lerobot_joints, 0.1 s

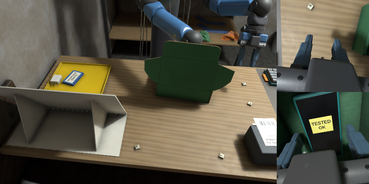R joints -35 23 64 0 -88 -45, 484 67 29, 0 0 -100, 98 -18 0, 88. L joints 21 -4 117 12 -90 -28, 471 312 141, 42 -7 -90, -17 -99 0, 40. Torso joints 758. Base. Camera 1215 -101 683, -71 -4 -70, -5 100 0
{"right_j1.pos": -35.0, "right_j2.pos": 23.3, "right_j3.pos": 64.2, "right_j4.pos": -0.2, "right_j5.pos": -87.5, "right_j6.pos": -44.8, "right_grip.pos": 93, "left_j1.pos": 20.7, "left_j2.pos": -4.4, "left_j3.pos": 116.5, "left_j4.pos": 12.4, "left_j5.pos": -89.9, "left_j6.pos": -27.9, "left_grip.pos": 42, "t1.pos": 757.8, "forward.pos": 0.0, "left.pos": 0.0, "turn_left.pos": 0.0}

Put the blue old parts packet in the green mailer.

{"right_j1.pos": -35.2, "right_j2.pos": 22.2, "right_j3.pos": 72.2, "right_j4.pos": -0.2, "right_j5.pos": -94.6, "right_j6.pos": -44.7, "right_grip.pos": 93, "left_j1.pos": 20.7, "left_j2.pos": -4.4, "left_j3.pos": 116.5, "left_j4.pos": 12.4, "left_j5.pos": -89.9, "left_j6.pos": -27.9, "left_grip.pos": 42, "t1.pos": 757.8, "forward.pos": 0.0, "left.pos": -0.1, "turn_left.pos": 0.0}
